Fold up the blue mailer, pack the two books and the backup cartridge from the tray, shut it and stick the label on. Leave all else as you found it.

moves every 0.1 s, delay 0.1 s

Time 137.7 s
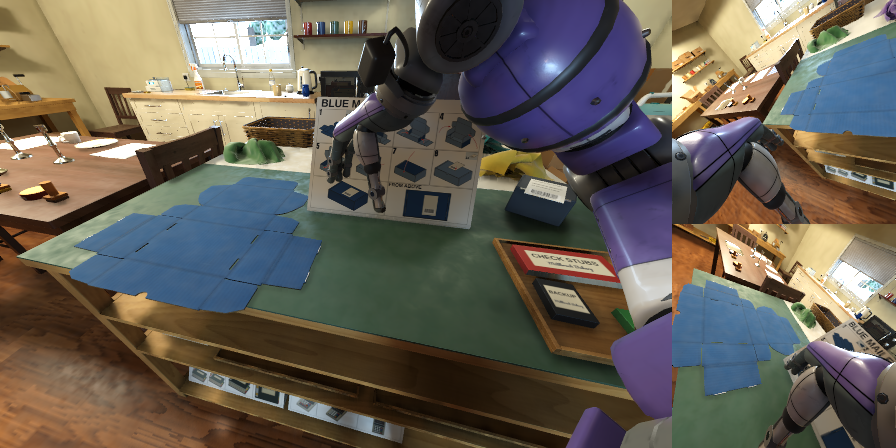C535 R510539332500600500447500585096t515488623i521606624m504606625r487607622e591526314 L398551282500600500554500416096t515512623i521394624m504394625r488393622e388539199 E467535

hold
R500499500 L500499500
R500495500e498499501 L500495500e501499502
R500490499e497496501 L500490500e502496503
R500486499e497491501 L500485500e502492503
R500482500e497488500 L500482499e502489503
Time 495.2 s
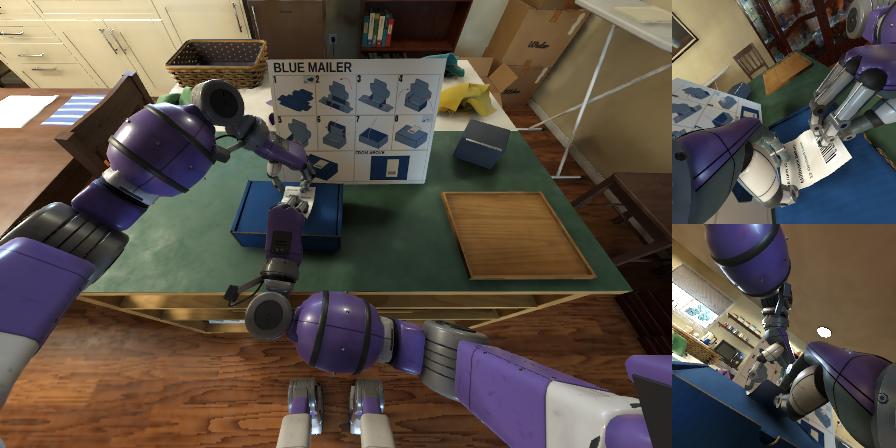C557 R479598325509553584507415552000t516540624i522551626m504552626r487546621e548601255 L477603344494600500401494488035t515479624i521430625m504429625r488428622e415567286 E500557

Li500497501m500498501
Rt501507498i499494498m500498499
Rt500502499i499498499m500499499
Rt500499500i500501500m500501500r500501500 Li500496501
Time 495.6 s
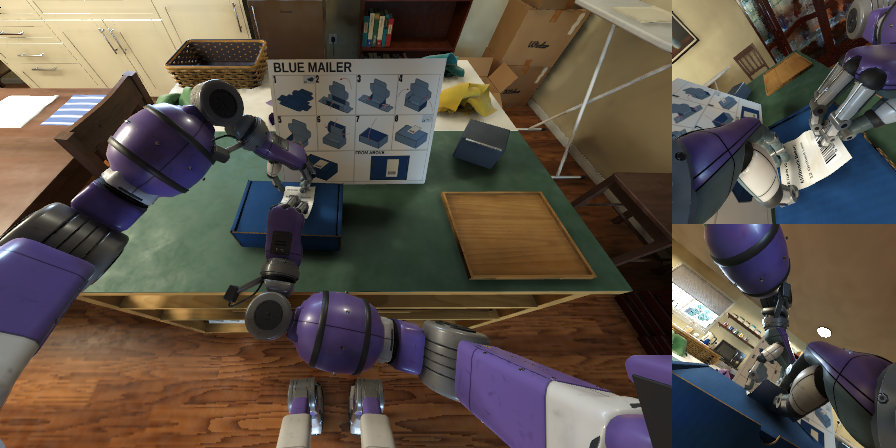C557 R479598324509553584507415552000t516540624i522551626m504552626r487545621e548601255 L477602344494600500401494488035t515479624i521429625m504429625r488428622e415567286 E500557

Rt500499500i500502500m500502500r500502500 Lm500497501
Rt500498500i500502500m500503500r500503500
Rt500497500i500503500m500503500r500504500 Li500495501
Rt500493500i500507500m500507500r500508500 L499506500m500497502
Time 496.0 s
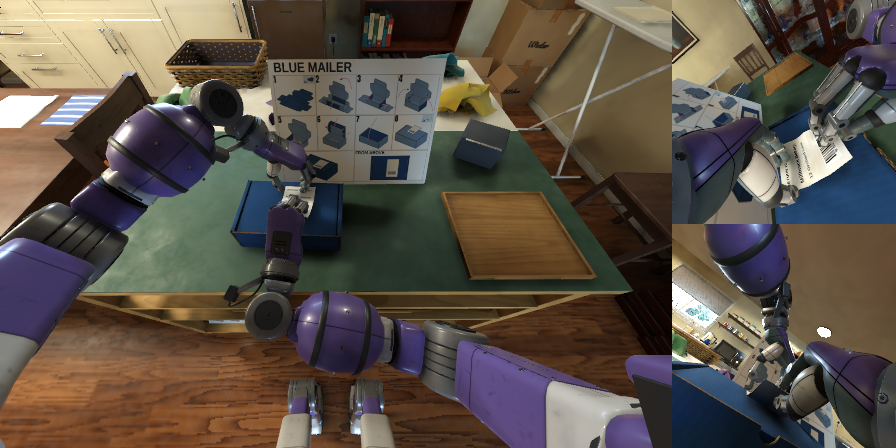C557 R479598324509553584507415552000t516538624i522553626m504554626r487548621e548601255 L477602344494600500401494488035t515479624i521429625m504428625r488428622e415567286 E500557

Rt500486500i500515501m500512500r500515501
Rt499482500i500515500m500512500r500519501
Rt499484499m500509500r500513500 Li499494501
Rt499488499r500508500
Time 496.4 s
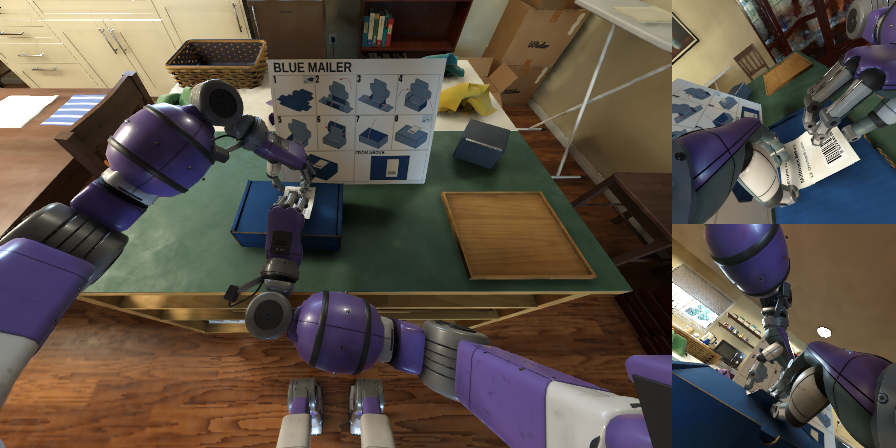C557 R480598325509553584507415552029t516523624i522567626m504566625r487565622e548601255 L477602344494600500401494488035t515479624i521429625m504429625r488428622e415567286 E500557

Lm499496502
Rr500502500
Rt499495500i499500500 Li500494501m499495502
Rt498496501
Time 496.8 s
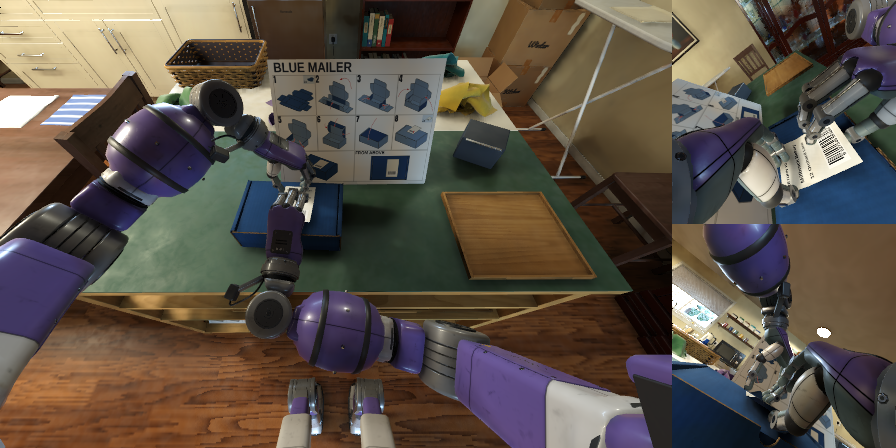C557 R480598325509552585507415552036t516519623i521570625m504569626r487570622e548601255 L477602344494600500401494488035t515479624i521429625m504429625r488428622e415567286 E500557

Rt498497501 Li500493501
R499501497t498498501
R499500490t499499501
R500499480t500499501
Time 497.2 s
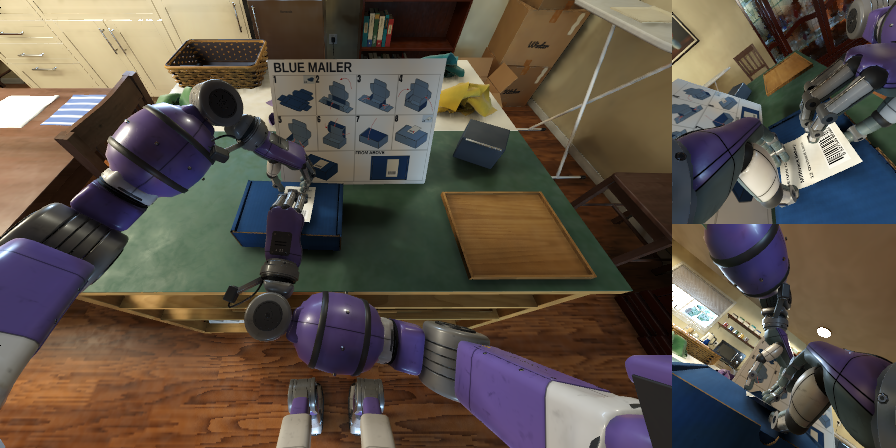C557 R479598323509553584507415552036t514518624i521570625m504569626r487570622e548601254 L477602344494600500401494488035t515479624i521428625m504428625r488428622e415567286 E500557

R506497474t500500501 Lm500495501
R514494474t501503500
R526491478t501504500e525502490 Li501493500
R538488483t501505500e536499493 L500505499
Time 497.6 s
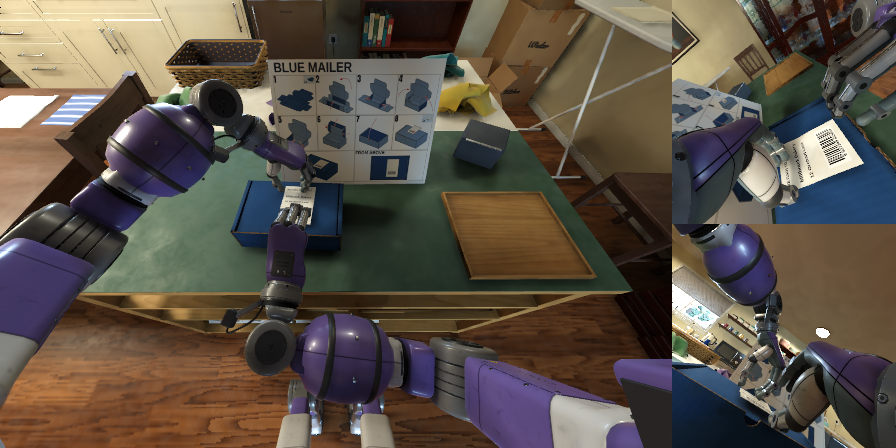C557 R485595312509553584507415553035t515520625i521570625m504569626r487570622e554603249 L477602344494600500401494488037t515479624i521427625m504427625r488428622e415567286 E500557

R545486488t500504500e543497494 L500498499
R547486492e544494494 L500490497i500496501m500496502
R547486495e545491495 L499488484i500501500
R546486496e545487495 L498493472i500505500m500503499
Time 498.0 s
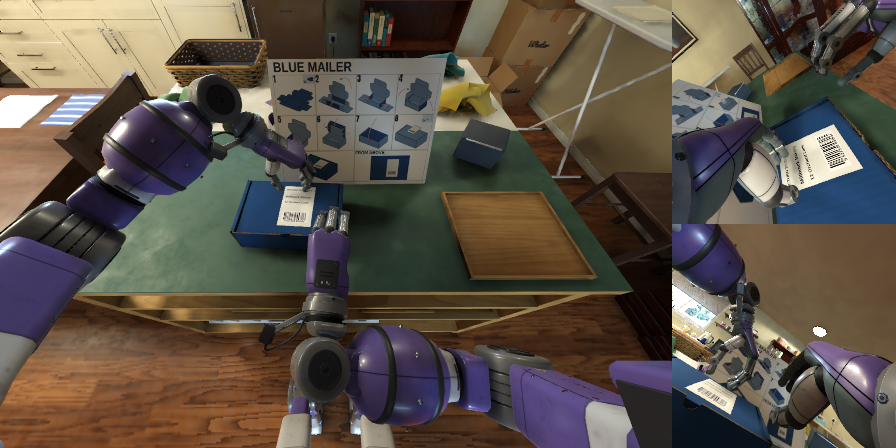C557 R504590307509553584507415553031t515524625i521570625m504569626r487570622e572601245 L477599341493600500401493488041t515479624i521422626m504423627r488428622e413566285 E500557

R546486496e546483494 L498504475i500506499
R542487497e542481494 L499509488i500504500m500504499
R528492499 L500512496
R510498500 L500511499m500501500
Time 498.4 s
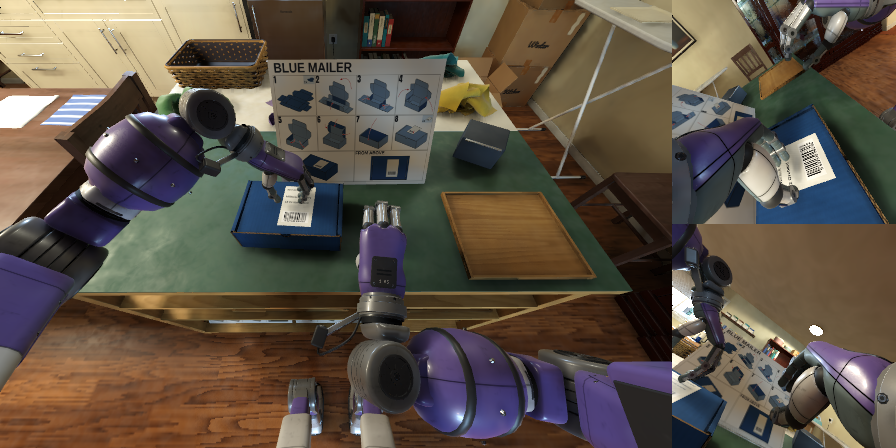C557 R521585306509553584507415553031t515524625i521570625m504569626r487570622e589594243 L476602335493600500401493488037t515479624i521427625m504427626r488428622e409568280 E500557

L499507500
L499504500
L499496500
L499489497
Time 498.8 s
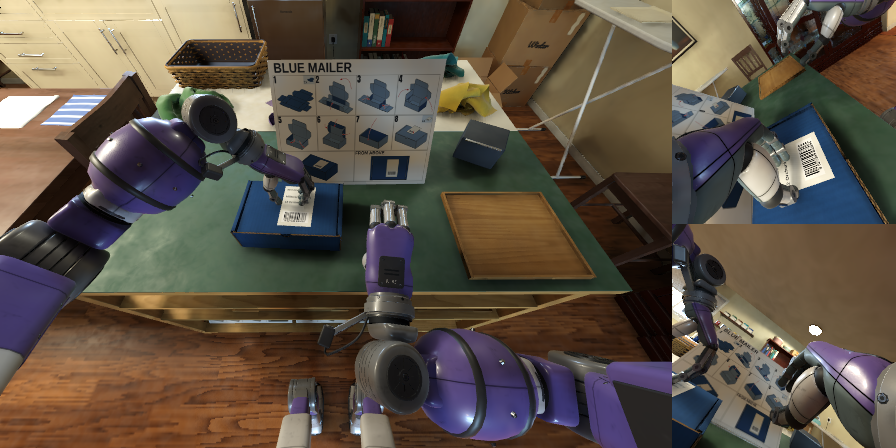C557 R521585306509553584507415553031t515524625i521570625m504569626r487570622e589594243 L477602334493600499401493488036t515479624i521428625m504428625r488428622e410568280 E500557

L499488485
L498494472
L498503475
L499509487
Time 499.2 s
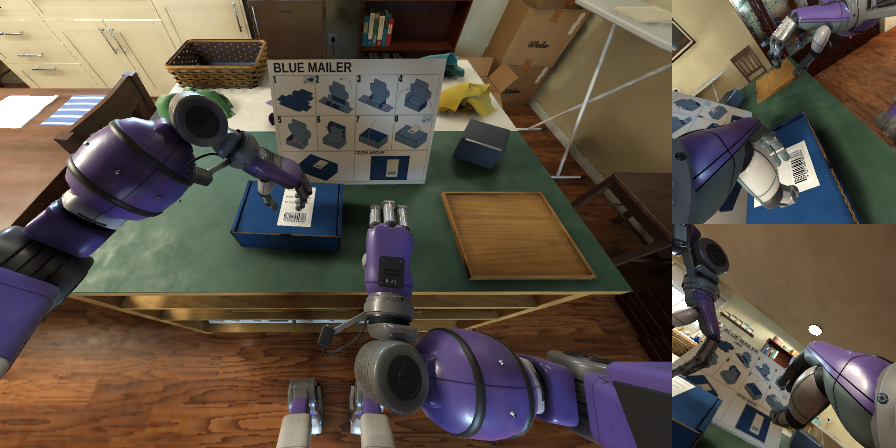C557 R521585306509553584507415553031t515524625i521570625m504569626r487570622e589594243 L476600326493600500401493488036t515479624i521428626m504427625r488428622e405568276 E500557

L500512496
L501512499
hold
L499504500
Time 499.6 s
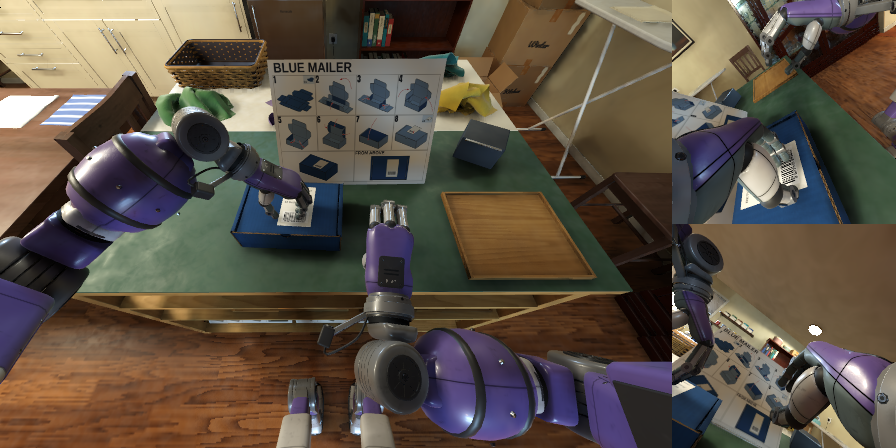C557 R521585306509553584507415553031t515524625i521570625m504569626r487570622e589594243 L476603325494600500401494488035t515479624i521429625m504429625r488428622e405569274 E500557

L499504500
hold
hold
L499493500t500506500i500492500m500492500r500494500
L498482500t500511500i499484500m500486500r500488500
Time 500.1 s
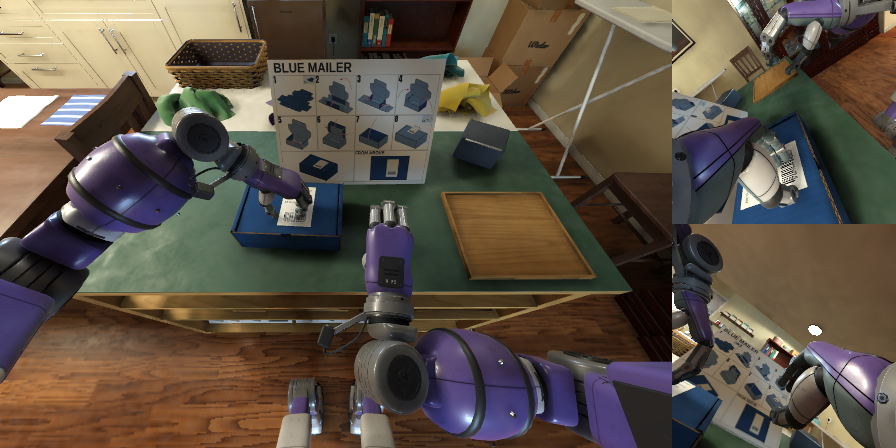C557 R521585306509553584507415553031t515524625i521570625m504569626r487570622e589594243 L476602325493600499401493488038t515480624i521427625m504427625r488427622e405569274 E500557

L491471501t500511500i500487500m500487500
L482468501i500494500m500493500
L471471501m500499500
L463476501i500501500
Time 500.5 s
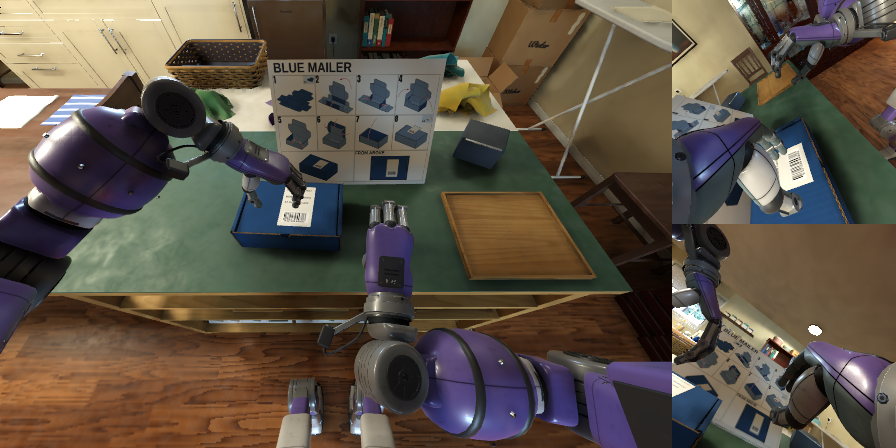C557 R521585306509553584507415553031t515524625i521570625m504569626r487570622e589594243 L469590325493600500401493488061t515490624i521415625m504415625r488416622e401563275 E500557

L457482502
L456487503e480482485
L455489503
L459489502
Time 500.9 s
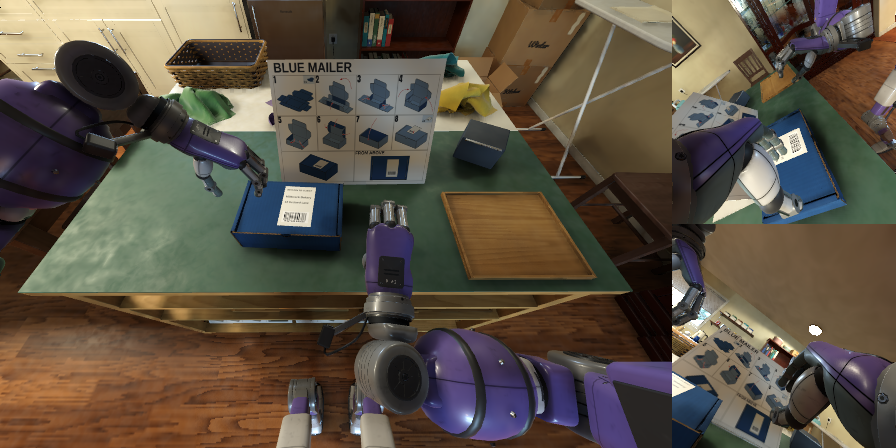C557 R521585306509553584507415553031t515524625i521570625m504569626r487570622e589594243 L450583327493600500401493488061t515491624i521415625m504415625r488416622e392555268 E500557

L474494501
hold
L499500500
hold
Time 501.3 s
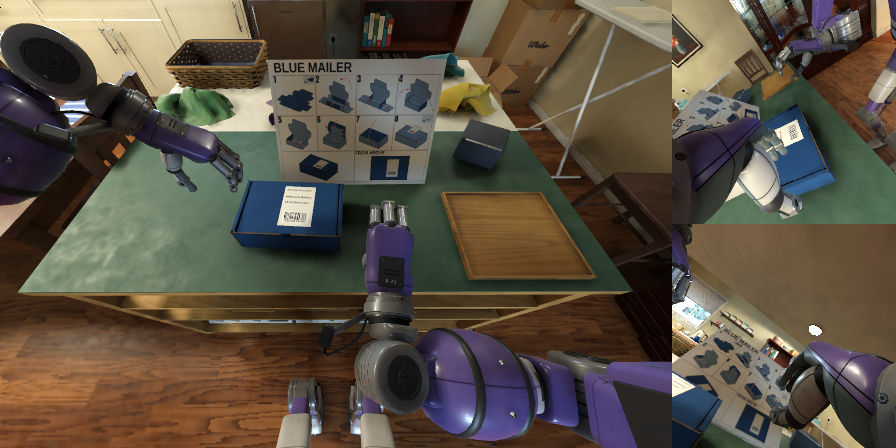C557 R521585306509553584507415553031t515524625i521570625m504569626r487570622e589594243 L444582327493600499401493488061t515491624i521415625m504415625r488416622e390553266 E500557

hold
hold
hold
hold
